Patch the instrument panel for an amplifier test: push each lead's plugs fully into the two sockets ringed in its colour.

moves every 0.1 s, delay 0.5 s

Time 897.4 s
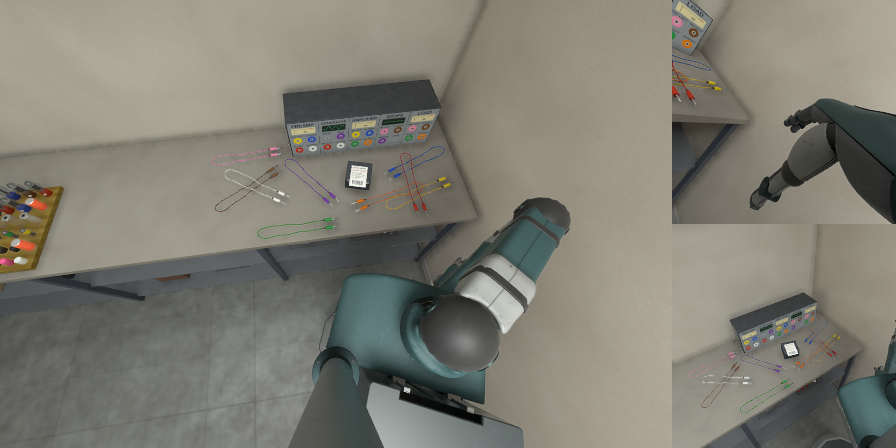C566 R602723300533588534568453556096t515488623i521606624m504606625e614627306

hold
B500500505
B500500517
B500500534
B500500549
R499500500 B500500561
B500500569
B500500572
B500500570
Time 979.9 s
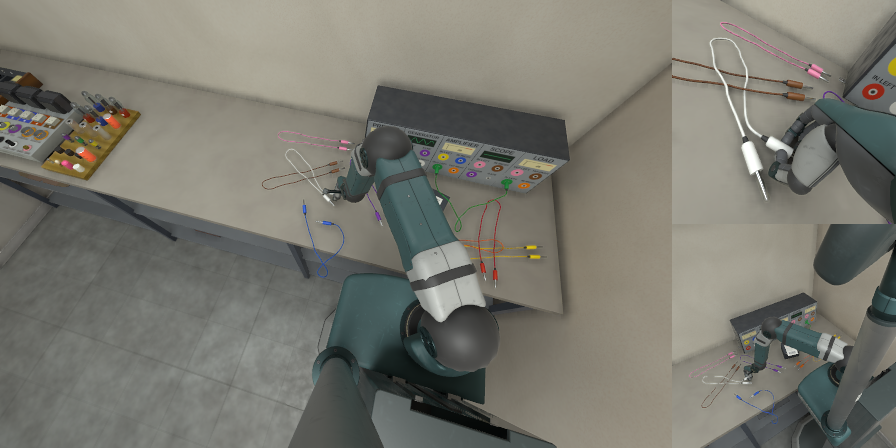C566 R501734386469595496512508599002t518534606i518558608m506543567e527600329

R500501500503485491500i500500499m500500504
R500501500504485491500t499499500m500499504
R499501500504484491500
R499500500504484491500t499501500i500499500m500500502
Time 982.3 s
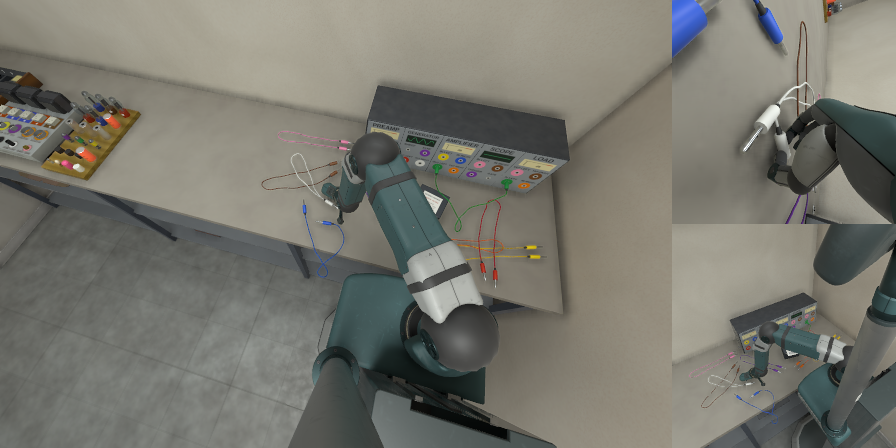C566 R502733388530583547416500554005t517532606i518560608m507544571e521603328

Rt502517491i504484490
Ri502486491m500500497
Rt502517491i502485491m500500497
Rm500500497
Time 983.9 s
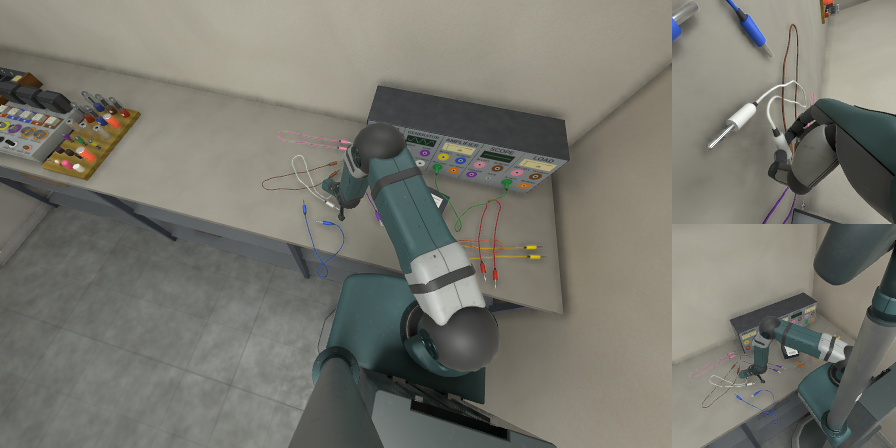C566 R504725388531583547415502553003t518533606i518558607m507545563e523595327

R549500512490496488500
R543502526490495489500
R536504537489493490500
R530505543489491491500
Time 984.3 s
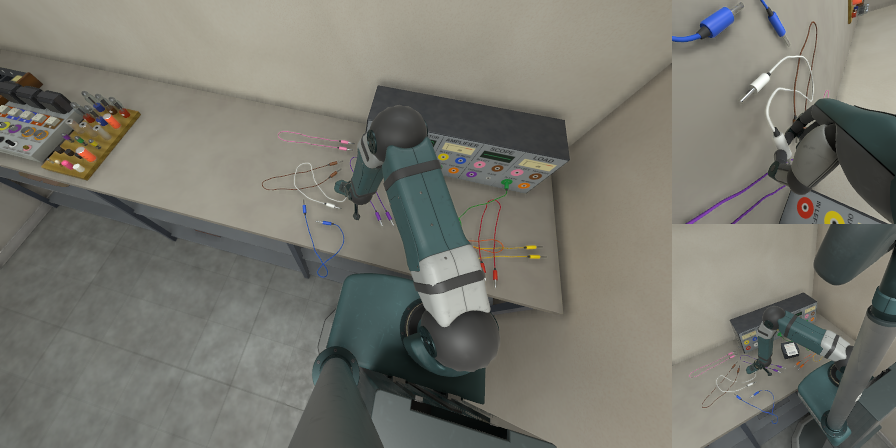C566 R520721382543580542414521547003t518533606i518558607m507545563e530586327

R527505545489491492500
R524504543490490493500
R521503539491491495500
R515502533494495497500
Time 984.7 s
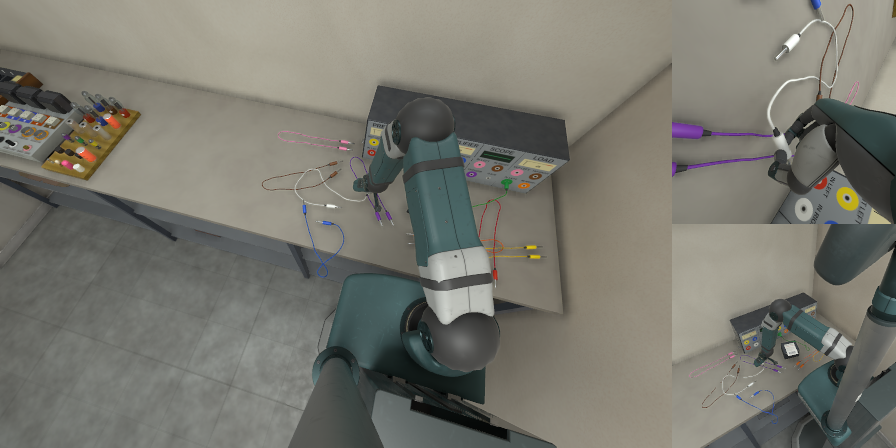C566 R539721386554577535417541537003t518533606i518558607m507545563e540584329

R510501525
R505500514
hold
hold
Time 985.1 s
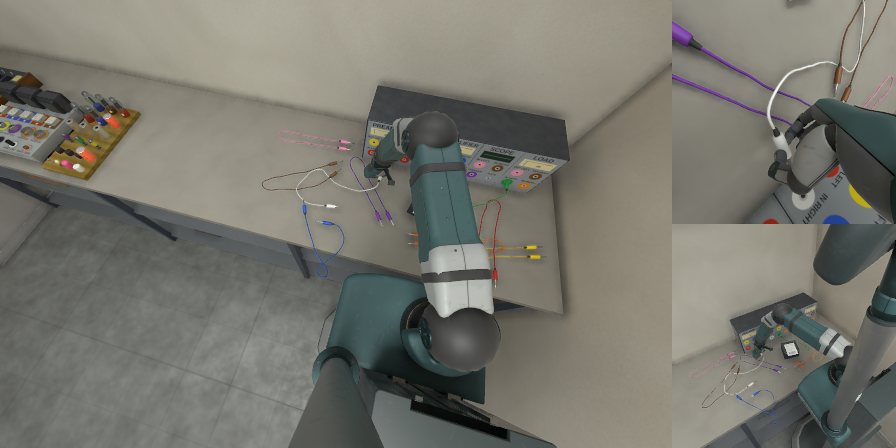C566 R551723404558575530419556518003t518533606i518558607m507545563e547596332

hold
hold
R501499503500499500500
R501499506
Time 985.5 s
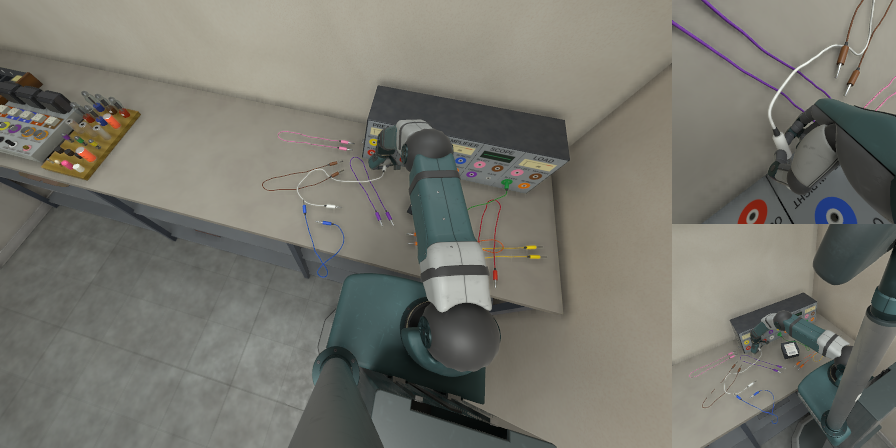C566 R555724414559575528420559511003t518533606i518558607m507545563e549607334

R502500507500499500500
R502500507
R502500506
R501499505
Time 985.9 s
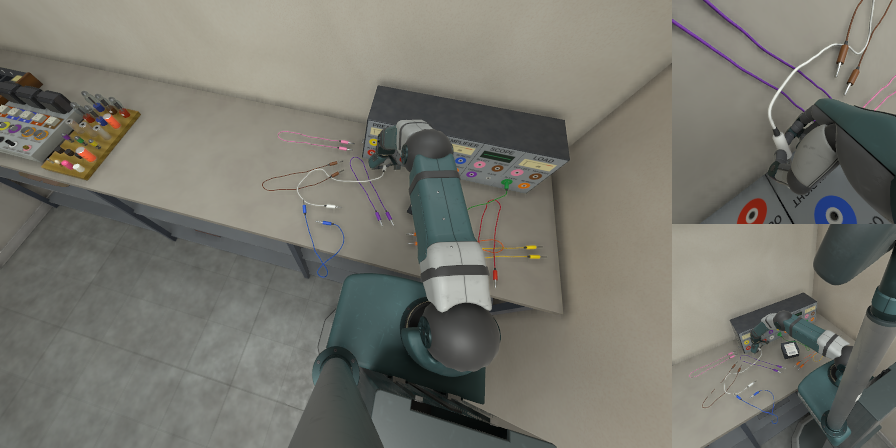C566 R555723415559575528420559511003t518533606i518558607m507545563e549607334

R501500503
hold
hold
hold
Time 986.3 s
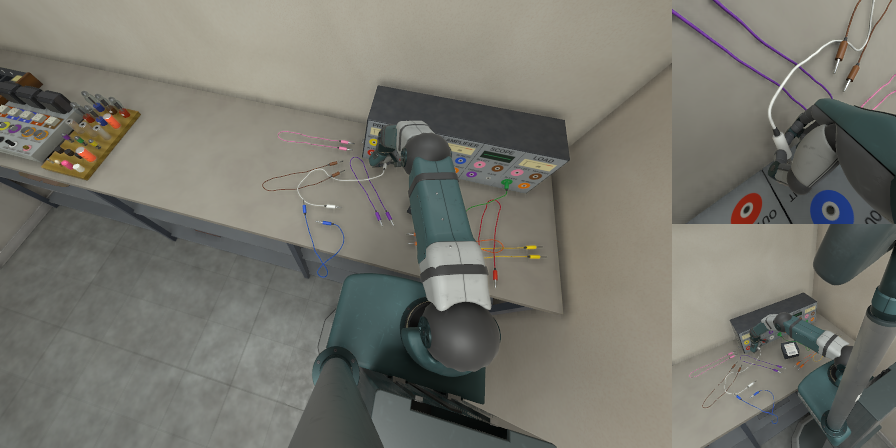C566 R556723418559575529420559510003t518533606i518558607m507545563e550610334

R501500502t502520487i504482489
R501500505500501500500
R502500506t502521487
R502500506i504481488
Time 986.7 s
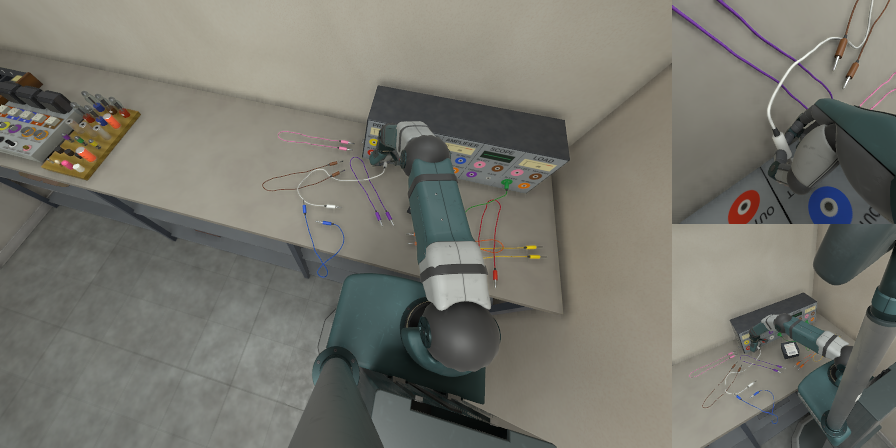C566 R556723419559575529420559510003t518533606i518558607m507545563e550611334

R502499507
R502499508
hold
hold
R501499502
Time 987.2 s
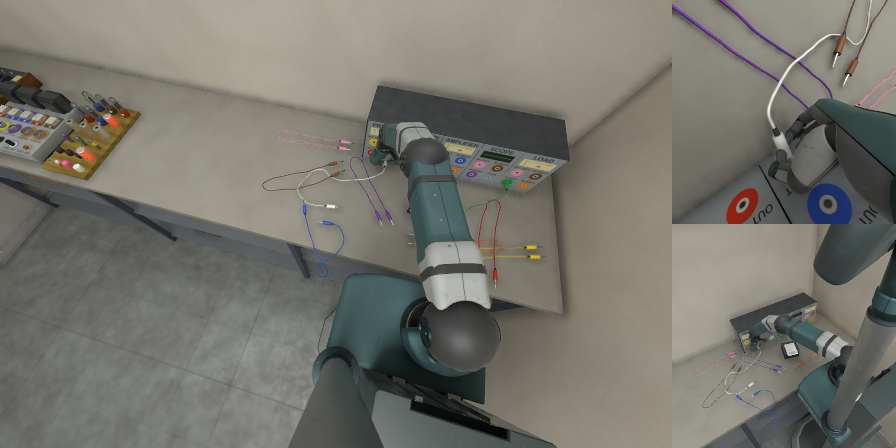C566 R557723420559575528420559511003t518534606i518558608m507545563e550614335

hold
Rt501516491i503485492
R500499501t500506497i501494497
R500499500t500499500i500501500
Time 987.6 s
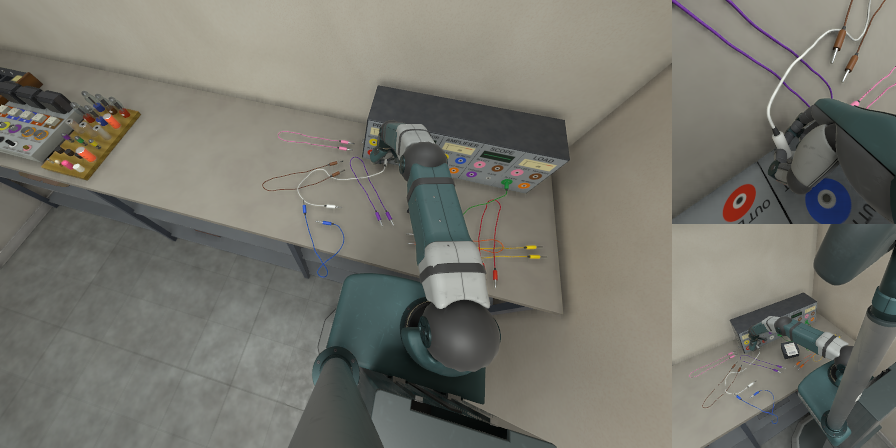C566 R557723422560575528420559511003t518534606i519558608m507545563e550616335

Rt500497500i500503500
R500500499t500496500i500503500
R498500495
R497500491t500499500
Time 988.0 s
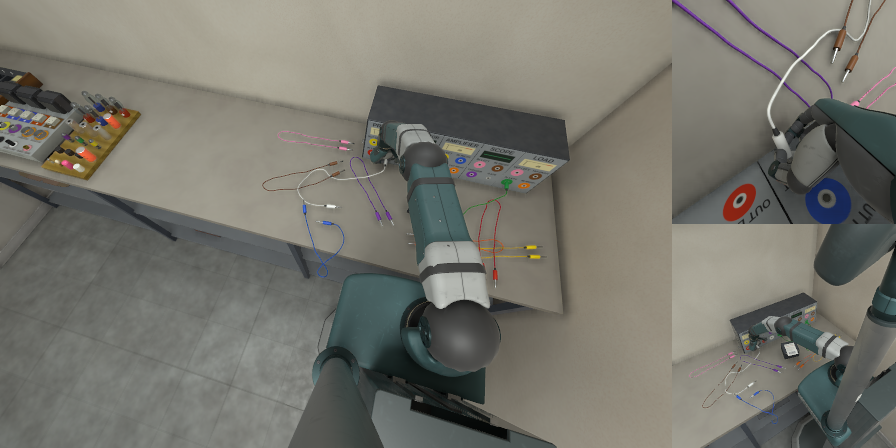C566 R558723422560575528420559511003t518534606i518558608m507545563e551616335

R496499489t500501500
R496500489i500501500m500500501
R496500489m500499503
R497500489500500500500m500499506
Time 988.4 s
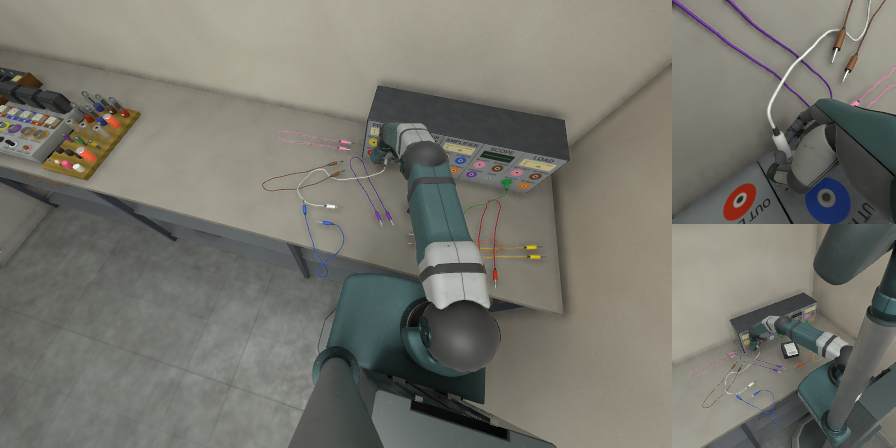C566 R557723422560575529420559511008t518531606i518561608m507545563e550615334

R498499493m500500506
Rm500500506
Rm500500505
Rt499500500
